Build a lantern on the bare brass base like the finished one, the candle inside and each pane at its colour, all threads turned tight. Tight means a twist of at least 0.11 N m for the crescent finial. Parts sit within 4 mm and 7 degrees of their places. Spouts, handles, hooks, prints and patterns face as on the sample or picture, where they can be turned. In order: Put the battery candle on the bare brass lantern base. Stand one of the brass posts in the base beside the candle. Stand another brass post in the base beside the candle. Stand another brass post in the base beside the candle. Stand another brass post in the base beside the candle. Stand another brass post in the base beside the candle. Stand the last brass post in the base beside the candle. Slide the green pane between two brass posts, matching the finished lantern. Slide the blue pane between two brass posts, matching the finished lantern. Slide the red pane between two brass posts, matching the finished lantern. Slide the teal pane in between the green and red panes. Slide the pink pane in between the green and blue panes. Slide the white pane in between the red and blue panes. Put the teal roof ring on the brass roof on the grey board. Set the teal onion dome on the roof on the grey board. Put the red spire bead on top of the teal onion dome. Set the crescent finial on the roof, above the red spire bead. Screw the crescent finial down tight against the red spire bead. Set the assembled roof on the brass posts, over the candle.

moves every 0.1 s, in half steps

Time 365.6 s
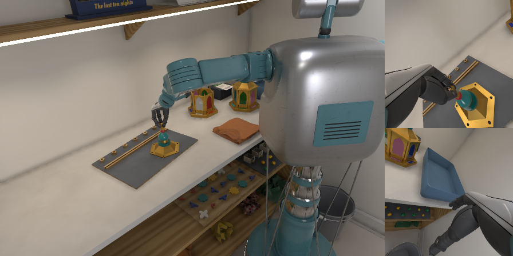C530 R662648584500600500493500600096t515488623i521606624m504606625e696644512 L453648522500600500576500435000t519458624i524441627m504449624e486566443

hold
Lt494480492i497524490
Lt494481492i501525489
hold
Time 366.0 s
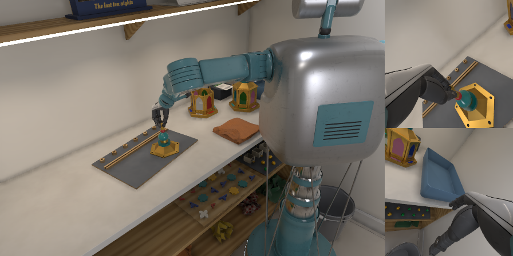C530 R662648584500600500493500600096t515488623i521606624m504606625e696644512 L454648522499600500576501435000t519458624i517442626m504449623e486566442

Lt494481491i503522490
Lt495484493i499519493
L500510498t496493497i499508497
Lt501500500i502499500m500499500
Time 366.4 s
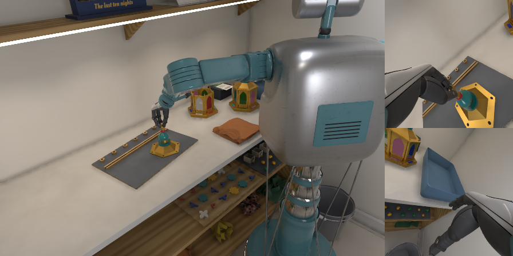C530 R662648584500600500493500600096t515488623i521606624m504606625e696644512 L453648522499600500576501435000t520459624i520442627m504449624e486566442

L498508498t500501500i500499500
L500506498t499502500i500498500m500497500
Lt499503500i500498500m500497500
L500504498498502500500t498505500i500495499m500495500
